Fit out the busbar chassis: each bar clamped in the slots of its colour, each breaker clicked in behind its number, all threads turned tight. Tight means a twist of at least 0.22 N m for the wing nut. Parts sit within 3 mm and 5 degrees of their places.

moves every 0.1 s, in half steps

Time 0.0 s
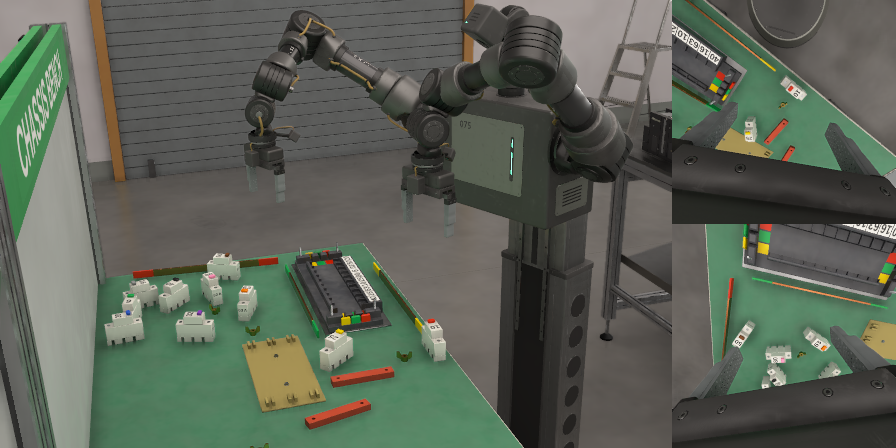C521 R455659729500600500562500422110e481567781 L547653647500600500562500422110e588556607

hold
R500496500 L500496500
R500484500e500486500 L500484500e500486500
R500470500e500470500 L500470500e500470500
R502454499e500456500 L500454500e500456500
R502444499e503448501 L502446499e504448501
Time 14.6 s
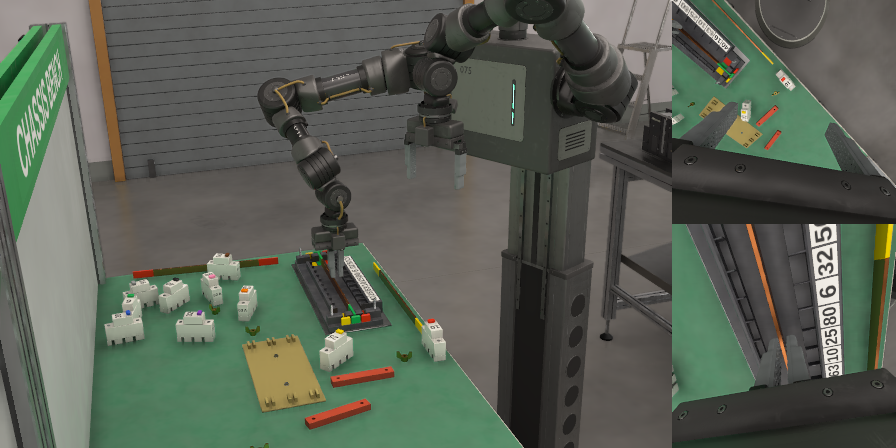C521 R497708716500600500597500523009e465606756 L551629642500600500576500434110e588528602

R570444470 L557592427500440500500
R600464459e514496387 L560596422500436500500e522566429
R618484451e530514354 L562600422500432500500e528572427
R619494453e544524347 L562598423500432500500e533576429
R614500456e557530358 L563598425500432500500
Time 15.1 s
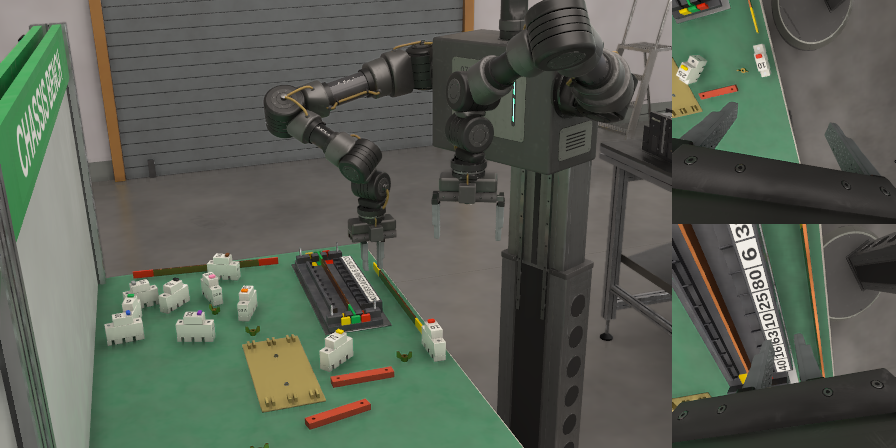C521 R522701705499600500597501523026e470605729 L566653623500600500599500485110e594545584

R595500463500498500500e558522380 L560594429500436500500e557600425
R569500474 L556590434498440501500e561606430
R542500486 L548576443498448501500e565600442
L534556459498462501500e554576460
L519532476500476500500
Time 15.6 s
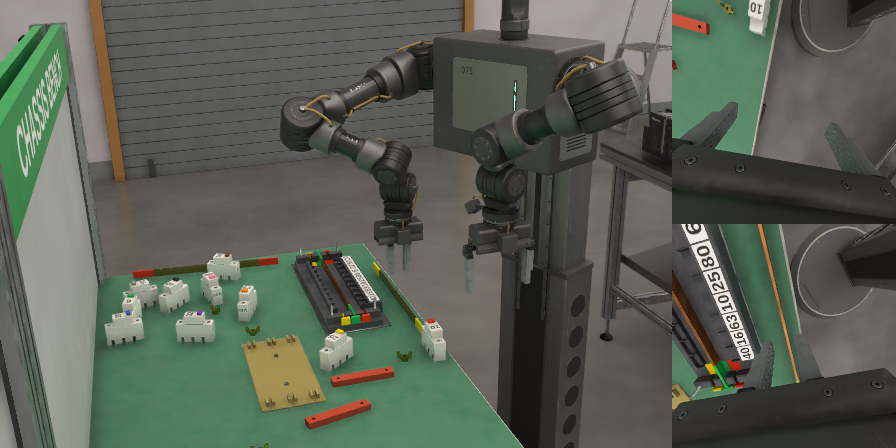C521 R535701700499600500597501524026e480609710 L578672609500600500596500528110e608568569

L506514492
R499500503
R500500500
hold
hold
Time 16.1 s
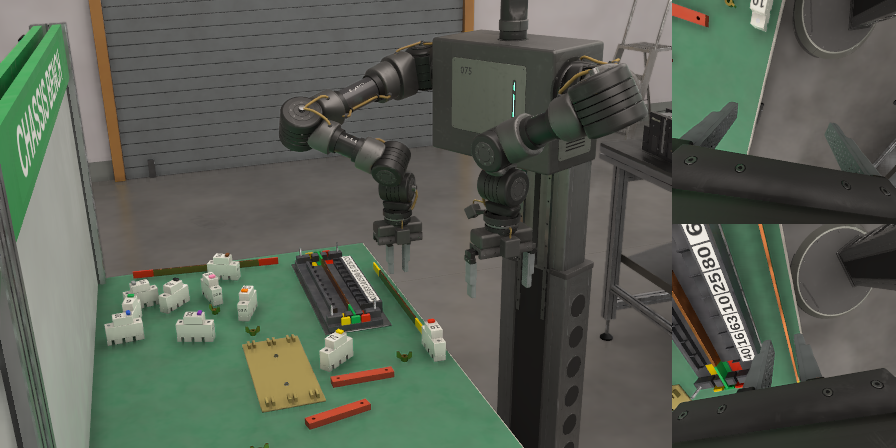C521 R535702701500600500597500524026e480609710 L578673608500600500595500530110e610571568

hold
R500516500
R499536503
R499566503500502500500
R500582500
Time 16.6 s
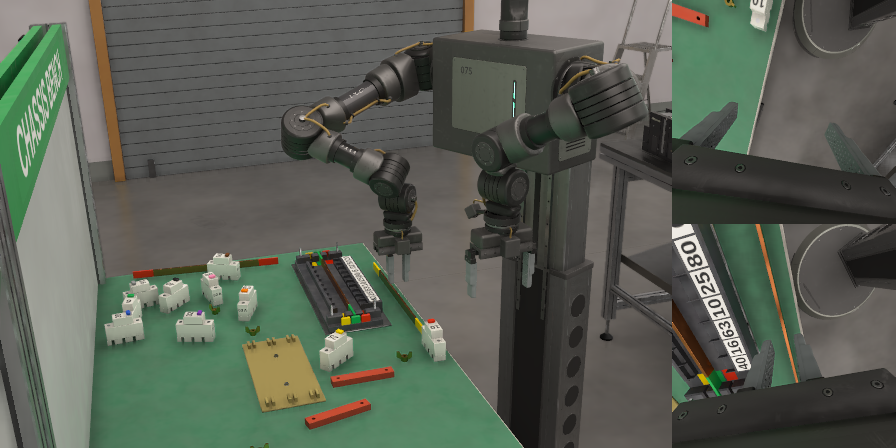C521 R535710701500600500597500524026e480615713 L578673608500600500595500530110e610571568

R500574500
R500552500
R500526500
hold
hold
R500500500500500500474
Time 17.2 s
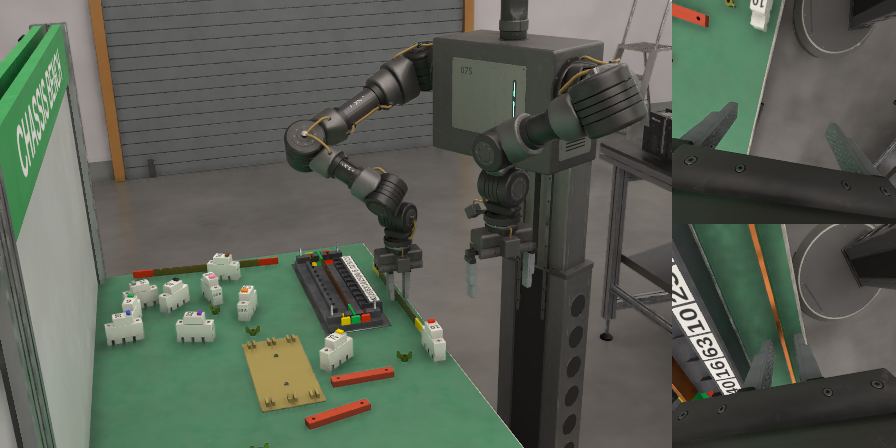C521 R535720700499600500597501524026e481624717 L578673608500600500595500530110e610571568

R500500500
hold
hold
hold
hold
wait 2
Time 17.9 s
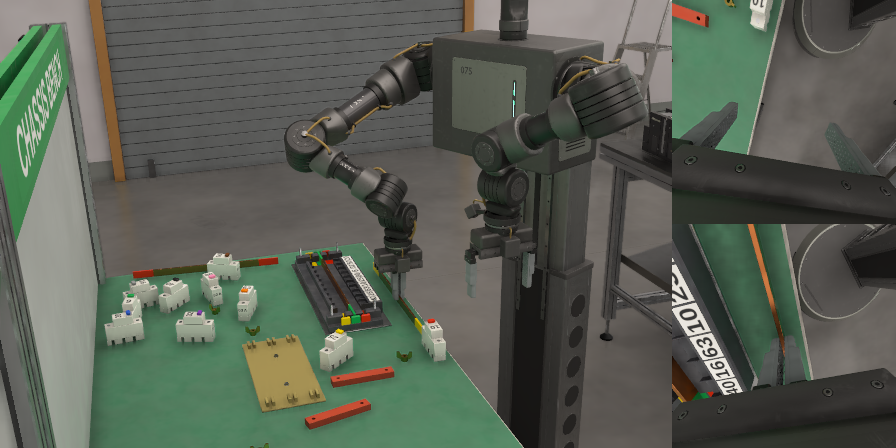C521 R535720700499600500597501524004e481624717 L578673608500600500595500530110e610571568

R500480500
R496458501e489462487
R480420505
R457396511 L502500499
R422400519
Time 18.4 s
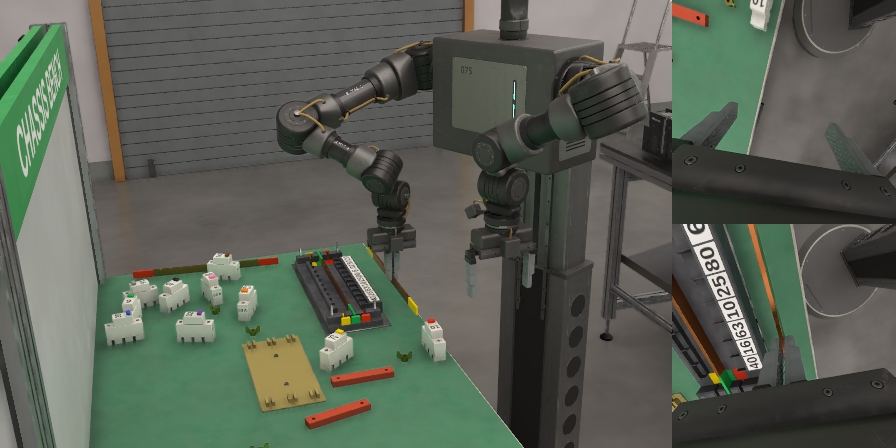C521 R529704702499600500597501524004e477612716 L578673608500600500595500530110e610571568

R387424528502500499500
R364460534
R354492538e453456652
R366528536e474488627
R387548528e490510592
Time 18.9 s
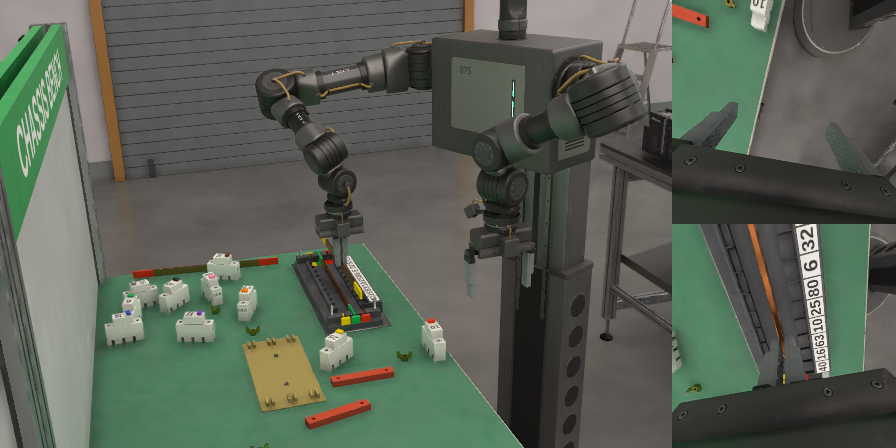C521 R500699709500600500597500524004e465598748 L578672609500600500595500530110e610571568

R430556518e499526551
R467548507e503528520
R494528500e504520499
R500510500e501504496
hold
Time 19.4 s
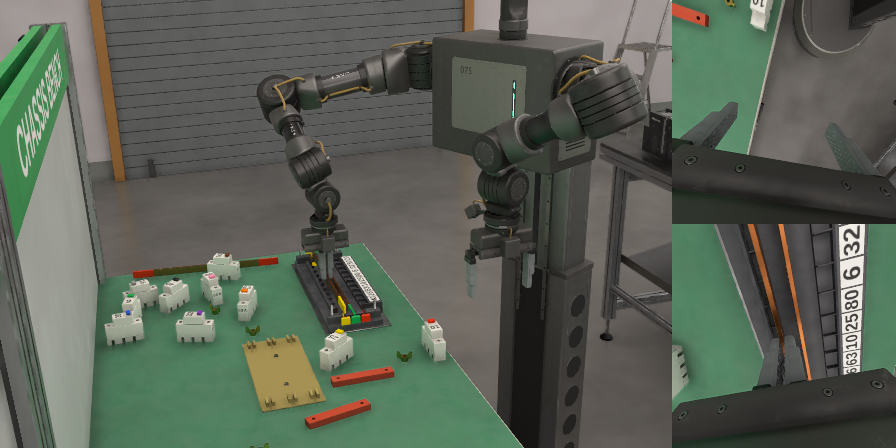C521 R490709711500600500597500523004e465603754 L578673608500600500595500530110e610571568

hold
hold
hold
R503500497
R502504495
R502512495
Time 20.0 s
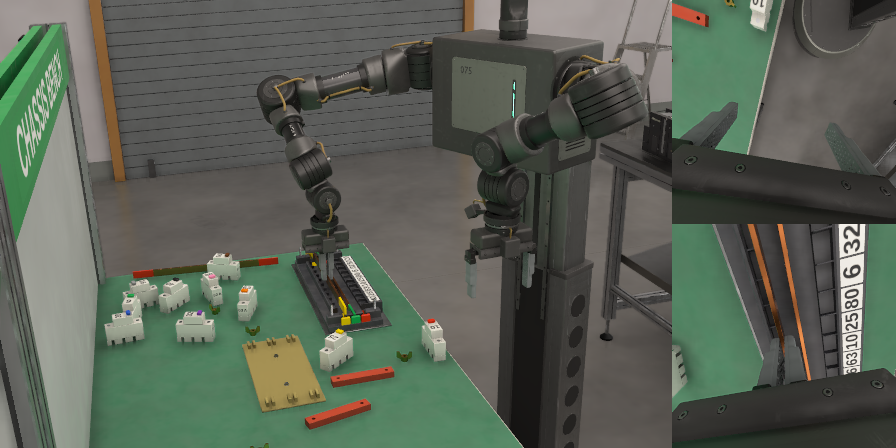C521 R491709711500600500597500523004e465603753 L578673608500600500595500530110e610571568

R500518500
R500516506
R498508511
R499506509
R499508503
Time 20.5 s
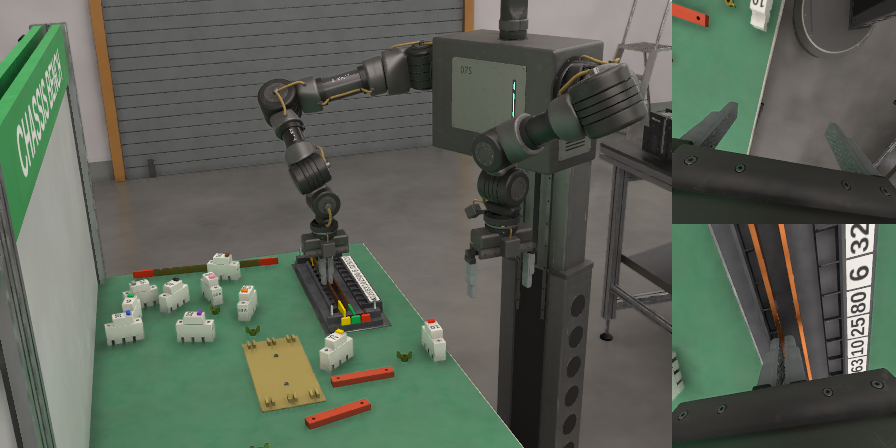C521 R490713712500600500597500523004e465606754 L578673608500600500595500530110e610571568

R500514500
R501516497
hold
hold
R502502499
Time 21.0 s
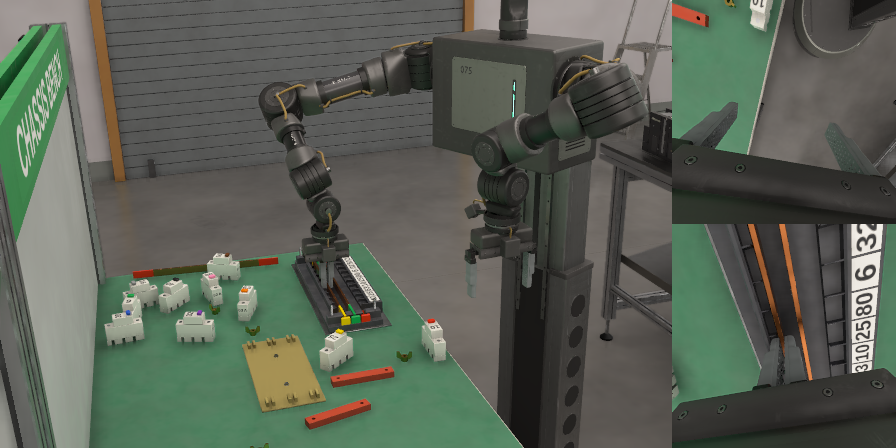C521 R490715712500600501597500523004e466608753 L578673608500600500595500530110e610571568

hold
hold
R500498500500500500500
hold
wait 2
R500500500500500500510
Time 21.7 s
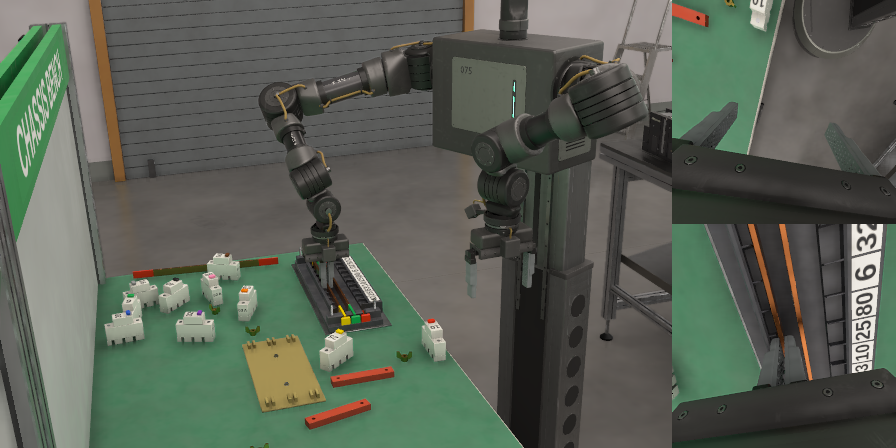C521 R490715712500600501597500523004e466608753 L578673608500600500595500530110e610571568

R500500500498500501505
R502502499497500499500
hold
hold
hold
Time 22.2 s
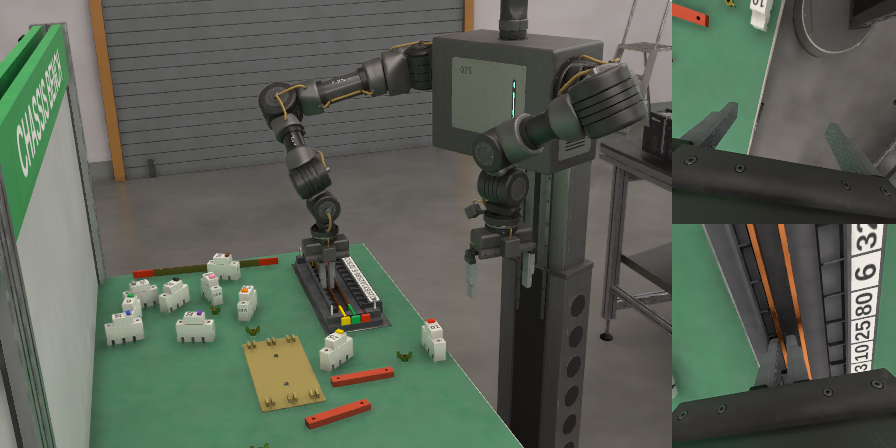C521 R491715711500600500597500523008e466608754 L578673608500600500595500530110e610571568

R500492500
R500478500
R500452500
R498422501
R498408501
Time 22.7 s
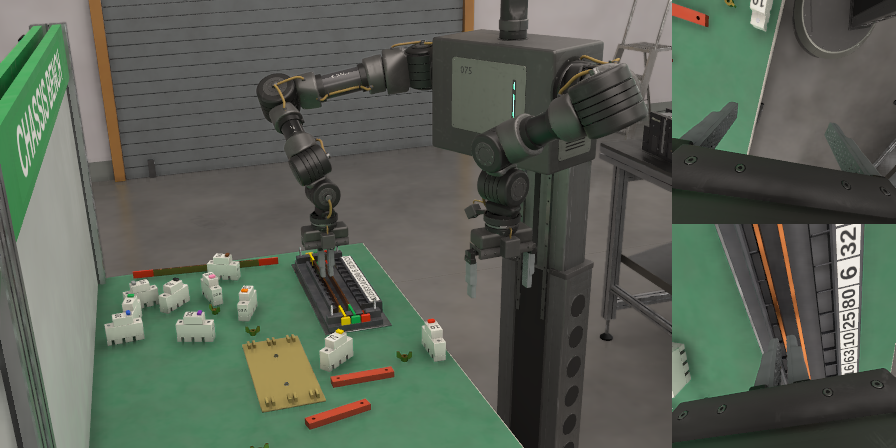C521 R490704711500600500597500523009e465603755 L578673608500600500595500530110e610571568

R500422500e492440503
R502450499e496460499
R502476499
hold
hold
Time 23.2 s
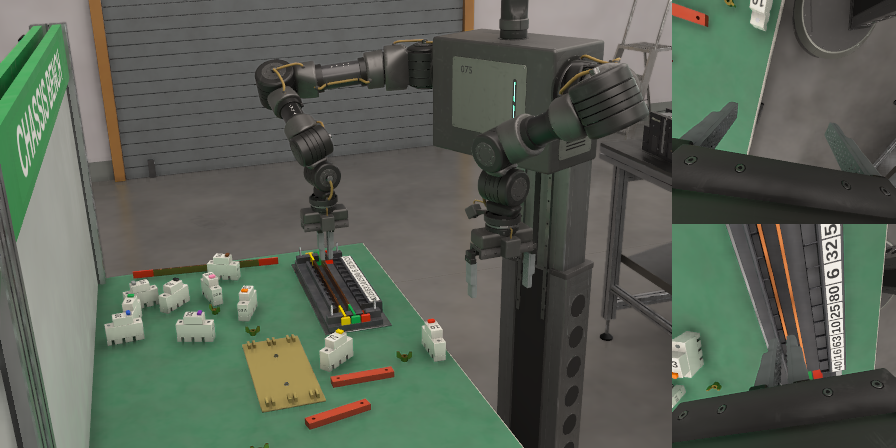C521 R491695711500600500597500523009e464594756 L578673608500600500595500530110e610571568

hold
R500500500
B507500495
B521500486
B536499476
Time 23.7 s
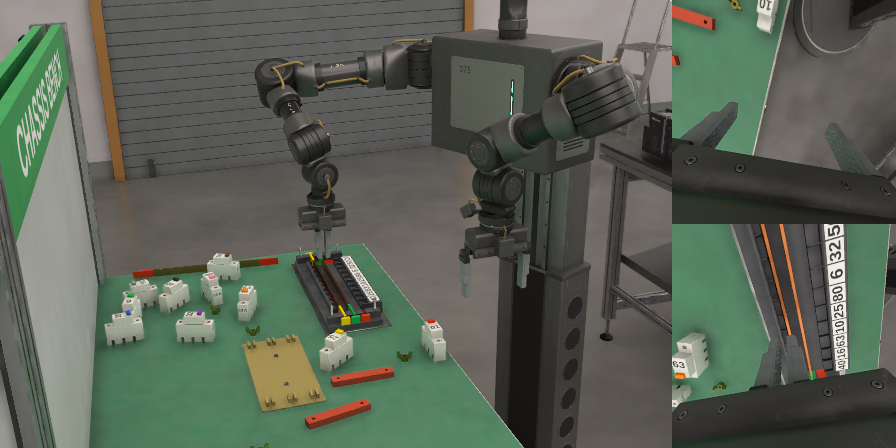C521 R488695712499600500598501521009e461594756 L573672607499600500596501528110e605571566

R488506496 B547499469
L485504494 B551499467
L491502499 B547499470
B536499476
B520500487
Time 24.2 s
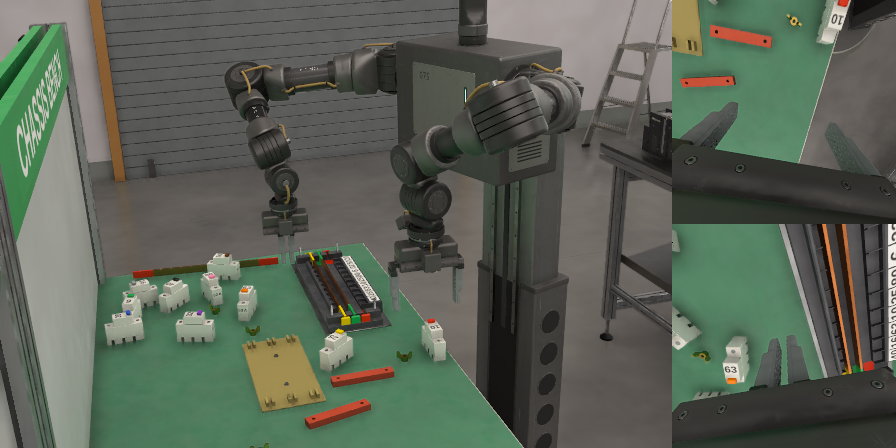C521 R466696710501600500599499511009e447594759 L539673597501600501598499518110e569571554

hold
hold
L514496504
hold
hold
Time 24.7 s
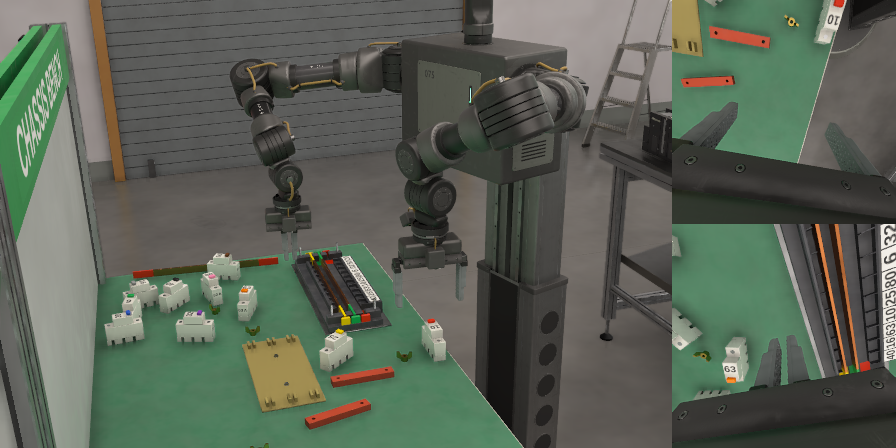C521 R468695711500600500599500511009e446594759 L542672598499600500598500518110e567571553

hold
hold
hold
R505494502500500500517
R496488506500494500500
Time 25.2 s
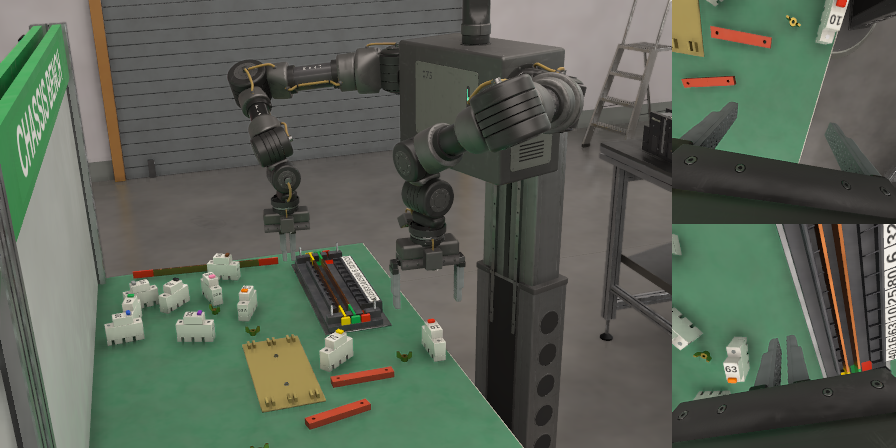C521 R468695711500600500599500511014e446594759 L541672598500600500598500518110e567571553

R481480513500486500500
R455476537500466500500
R432476560500446500500
R414484581500430500500
R404490588498420501500e522474588
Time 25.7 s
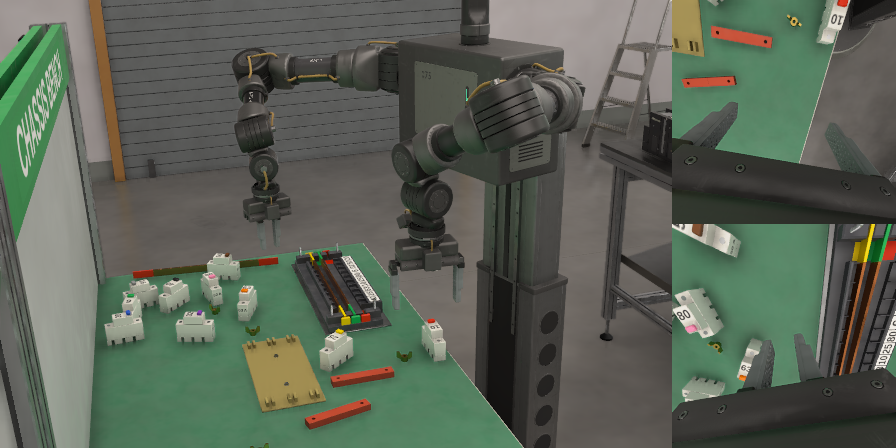C521 R455690721500600500591500542026e448589773 L541673597500600500598500518110e567571553

R399496592498416501500e525480578
R396498591501414502500e525496574 Le500502500
R398500590501416502500
R398502590501414502500
R398506590501414502500
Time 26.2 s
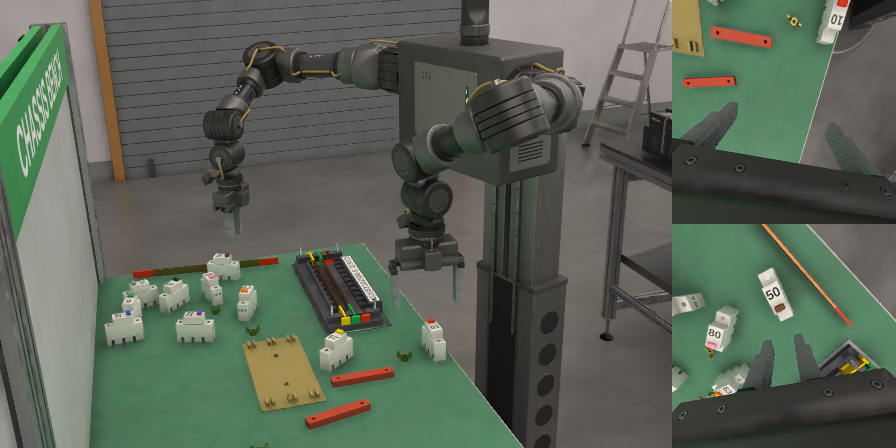C521 R428690746500600499534500594026e454587789 L541673597500600500598500518110e568571553

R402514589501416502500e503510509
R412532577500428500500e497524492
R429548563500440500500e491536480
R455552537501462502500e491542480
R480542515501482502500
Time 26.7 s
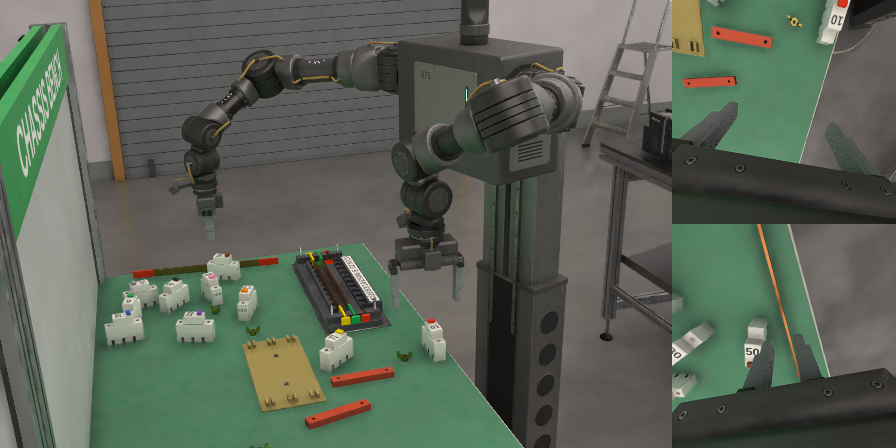C521 R411699761501600499486501599026e454592787 L540672597500600500598500518110e568571553

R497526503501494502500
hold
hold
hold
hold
